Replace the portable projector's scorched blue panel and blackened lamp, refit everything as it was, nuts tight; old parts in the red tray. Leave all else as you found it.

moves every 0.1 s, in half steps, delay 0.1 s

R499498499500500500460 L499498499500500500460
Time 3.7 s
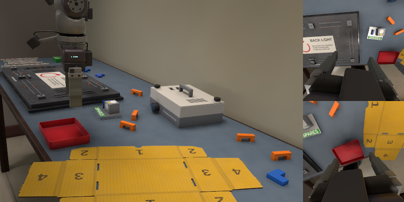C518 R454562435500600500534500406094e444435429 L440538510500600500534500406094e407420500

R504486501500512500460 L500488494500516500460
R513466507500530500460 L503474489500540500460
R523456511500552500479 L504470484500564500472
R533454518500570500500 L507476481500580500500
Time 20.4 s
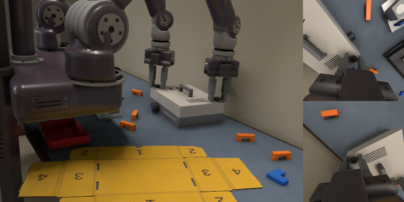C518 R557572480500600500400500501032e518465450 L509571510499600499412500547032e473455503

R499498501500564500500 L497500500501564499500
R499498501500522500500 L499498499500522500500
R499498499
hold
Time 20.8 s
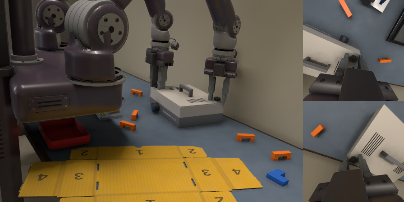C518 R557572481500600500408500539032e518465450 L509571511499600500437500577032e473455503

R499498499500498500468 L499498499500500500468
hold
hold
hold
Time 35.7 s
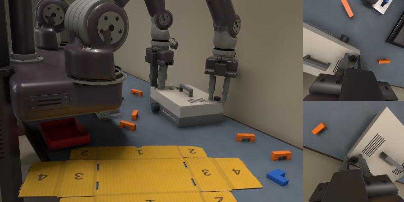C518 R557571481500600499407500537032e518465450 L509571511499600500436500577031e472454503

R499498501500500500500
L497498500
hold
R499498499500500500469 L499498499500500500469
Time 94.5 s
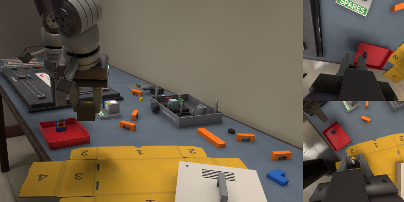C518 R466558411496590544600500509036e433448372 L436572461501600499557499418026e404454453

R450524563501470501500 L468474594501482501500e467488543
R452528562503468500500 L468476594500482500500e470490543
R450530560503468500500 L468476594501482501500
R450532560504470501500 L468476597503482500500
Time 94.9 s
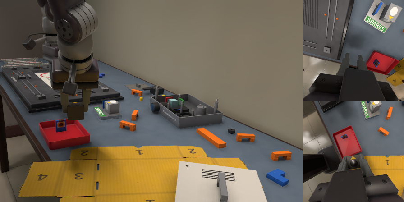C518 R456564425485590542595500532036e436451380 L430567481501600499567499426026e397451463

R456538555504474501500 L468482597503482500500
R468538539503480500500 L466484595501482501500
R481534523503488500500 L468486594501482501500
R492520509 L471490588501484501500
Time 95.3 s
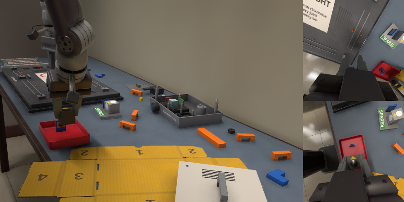C518 R448572436478589540588500548036e437458390 L423563502501600499576498436026e392450472

L472496581503486503500
L479504563503488503500
L484510543501490501500
L492508523
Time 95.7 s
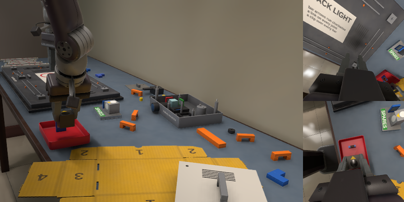C518 R447574436477589541587500549036e438461392 L418563517500600499583499444026e390453481

hold
hold
hold
hold
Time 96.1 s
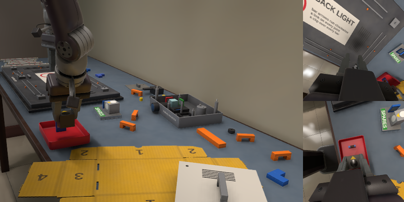C518 R447574436477589541587500549036e438461392 L418564519500600499583500445026e390454483

hold
L500498497
hold
L500498497
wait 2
R499506499503498500500
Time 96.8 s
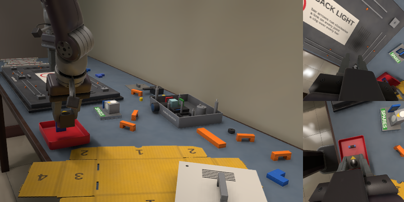C518 R447574436477589541587500549036e438461392 L418564519500600500583500445026e390454483

R499516499
R500524500
R499530499
R499530499
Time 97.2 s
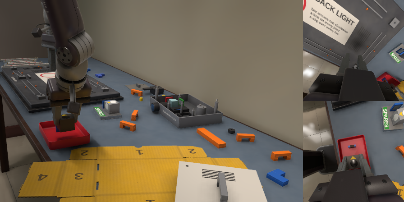C518 R447578437477588541587500550036e439464392 L418564519500600500583500445026e390454483

R500524497
R500520497
R499516499
hold
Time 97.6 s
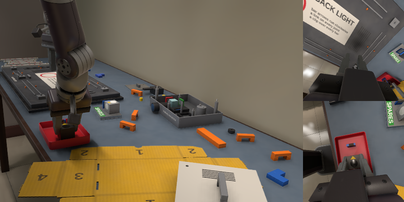C518 R447584436477588541587500550036e441469394 L418564519500600500583500445026e390454483

R500506497
hold
L500498497
hold
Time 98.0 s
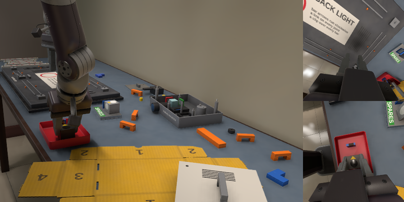C518 R447584437476588542587500550036e441469394 L418564519500600500583500445026e390454483

hold
hold
R499506499499500499514
hold
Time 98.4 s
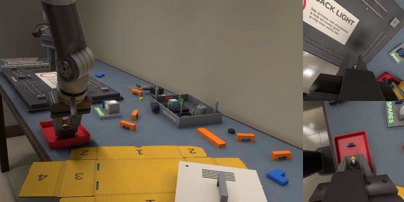C518 R447584437476588542587500550036e441469394 L418564519500600500583500445026e390454483

hold
hold
R499488496
R499468496
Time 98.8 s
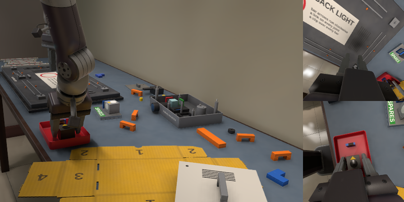C518 R447585437476588541587500550050e441470394 L418564519500600500583500445026e390454483

R499450507501488493500
R498442526500464480500
R498442540497444469500
R499454547495432465500
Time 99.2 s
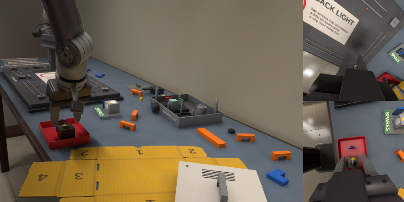C518 R447576439478590538580494560050e437462393 L418564519500600500583500445026e390454483

R500464550494428463500
R500468550494426466500
R499472547491424469500
R499474547488424472500
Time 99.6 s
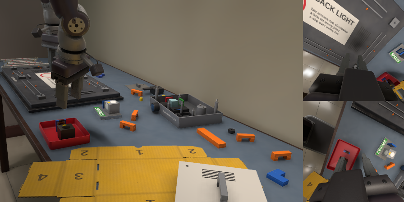C518 R447567450486596524534482592050e432456400 L418564519500600500583500445026e390454483

R499478547487424476500
R499482547485422480500
R499492544486426483500
R501504537487440488500
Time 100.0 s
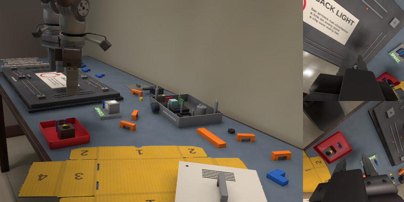C518 R448562461495600508474491596050e429458409 L418564519500600500583500445026e390454483

R499510524491458492500
R499506510
R500500500501496499500
hold
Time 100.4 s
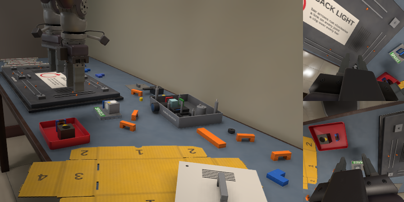C518 R448564467500600500444500583050e428463416 L418564519500600500583500445026e390454483

hold
hold
hold
R500498497500500500500
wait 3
B508501500
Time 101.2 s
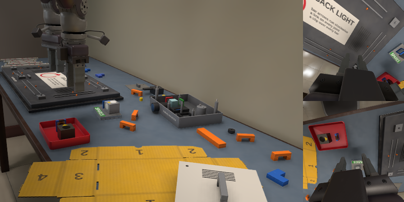C518 R448564467500600500444500583050e428462416 L418564519500600500583500445026e390454483

B522503500
B537506499
B547507499
L506504503500500500500 B550507499
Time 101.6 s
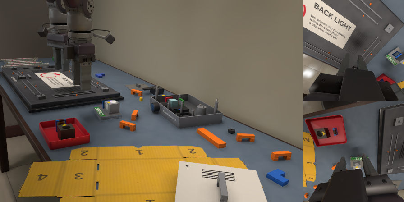C518 R454563471501600500444500583050e435462421 L424563524501600500583500445026e397454488

B547507500
B537506500
B521503500
hold
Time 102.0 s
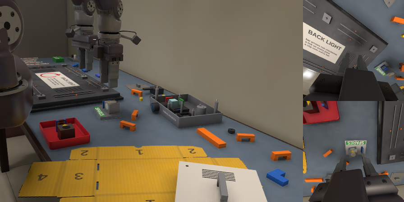C518 R471564485500600500444500583050e451462433 L441565537500600500583500444026e412454500

L494492494
hold
hold
hold
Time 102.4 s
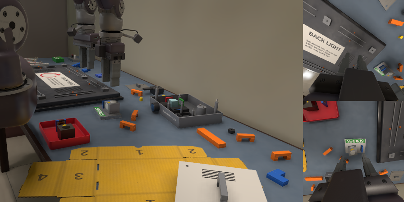C518 R471563485500600500444500583050e452462434 L441563537501600500583499444026e414453501

hold
hold
hold
hold
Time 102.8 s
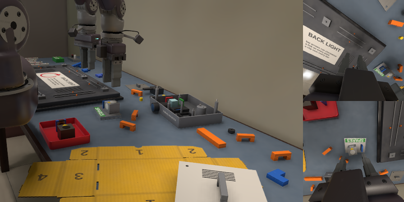C518 R472564485500600500444500583050e452462434 L442564538500600500583500444026e414454501

hold
R499516499
R497536497
R497544497
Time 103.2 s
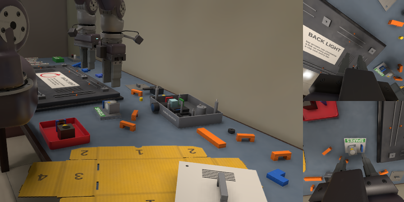C518 R472565485500600500444500583050e452463435 L442564538500600500583500444026e414454501

R500540497
R500524497
hold
hold
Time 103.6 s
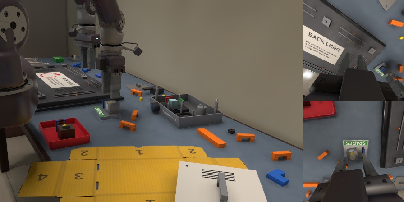C518 R472574485500600500444500583050e453468438 L442564538500600500583500444026e414454501

hold
R504504496
R507512493500502500500
R506522494
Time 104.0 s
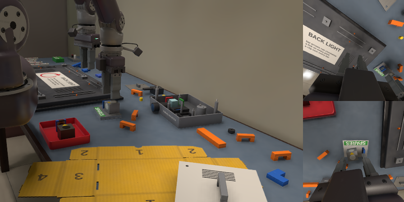C518 R472574485500600500444500583050e453468438 L442564538500600500583500444026e414454501

R503528497
R499530499
R499528499
R499522499
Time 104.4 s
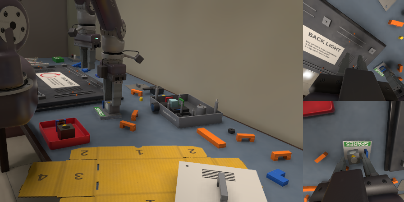C518 R473580484500600500445500583050e455472440 L442564538500600500583500444026e414454501

R500514497
R500506497
hold
hold
